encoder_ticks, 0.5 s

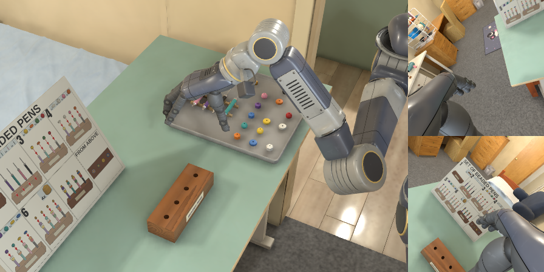R joints -66 83 44 93 -68 -96 -13, 506 -8 347, 8 2 -100, 100 -2 8, 96, tips 15 -12 123, 21 106 124, 4 106 125, -13 107 122, -28 104 102. L joints 91 67 -45 101 73 -98 -6, 386 481 260, 0 0 -100, -100 0 0, 96, tips 15 12 123, 21 -106 124, 4 -106 125, -13 -107 122, -28 -104 102. Torso joints 627. Base. Camera 393 808 1111, 9 -71 -70, -99 -12 0
1299,2988,2548,3109,1270,952,1899,96,15,-12,123,21,106,124,4,106,125,-13,107,122,-28,104,102,3078,2812,1531,3192,2883,929,1978,96,15,12,123,21,-106,124,4,-106,125,-13,-107,122,-28,-104,102,627,0,0,2048

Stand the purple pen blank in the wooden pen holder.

1468,2933,2466,3081,1447,977,1915,96,15,-12,123,21,106,124,4,106,125,-13,107,122,-28,104,102,3078,2813,1532,3192,2884,929,1978,96,15,12,123,21,-106,124,4,-106,125,-13,-107,122,-28,-104,102,627,0,0,2048
